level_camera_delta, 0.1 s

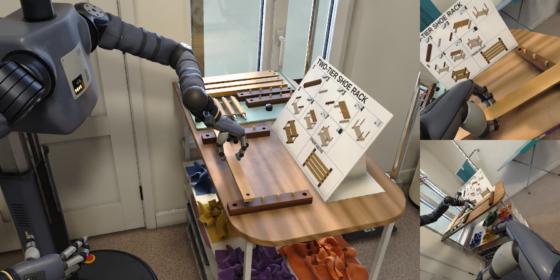R -345 700 666, -8 24 97, 99 14 5, 96, tips 15 -12 123, 21 106 124, 4 106 125, -13 107 122, -28 104 102. L 63 747 1059, 2 100 -7, -98 0 -22, 28, tips 15 -22 124, 24 -64 126, 7 -65 125, -10 -43 56, -22 -41 51. Base. Camera 806, 0 55 84, 100 1 0

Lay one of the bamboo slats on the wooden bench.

R500500500 L500503500500501500485t501492499i499504498m500503498r500501501l500500500 B500500500
